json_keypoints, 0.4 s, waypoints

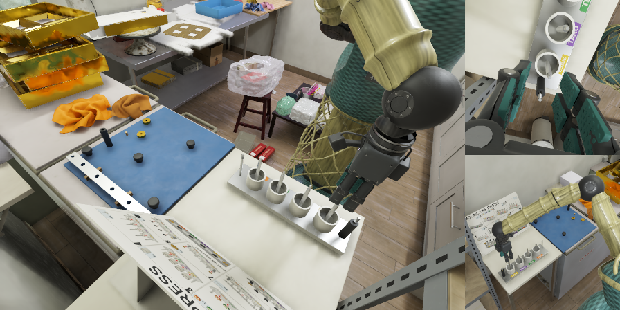R 704 109 181, 0 0 -100, -100 -10 0, 40. Camera 1092 81 567, -56 -42 -72, -65 76 7
{"arm": {"points": [704.7, 109.5, 301.0, 734.2, 112.3, 180.9, 674.7, 106.6, 181.1]}}

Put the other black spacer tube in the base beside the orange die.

{"arm": {"points": [750.2, -32.9, 300.2, 779.2, -30.3, 180.0, 719.8, -36.0, 180.4]}}
